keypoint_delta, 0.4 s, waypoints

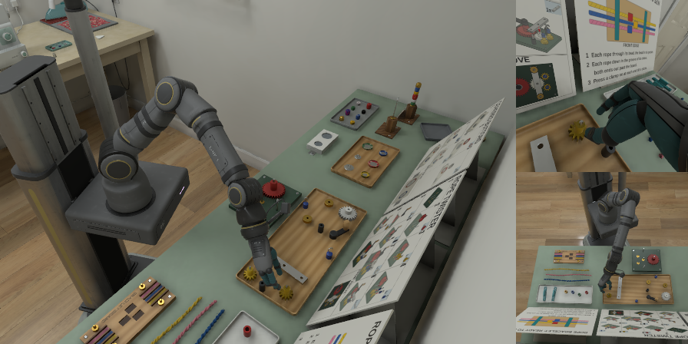R 49 758 511, 42 90 -5, -13 0 -99, 15, tips 13 20 105, 13 59 106, 5 36 62. Base. Camera 826, 0 65 76, 100 0 0

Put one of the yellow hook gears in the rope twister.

R519538499500500494501499503t500500500i500500500m500500500 B500500500
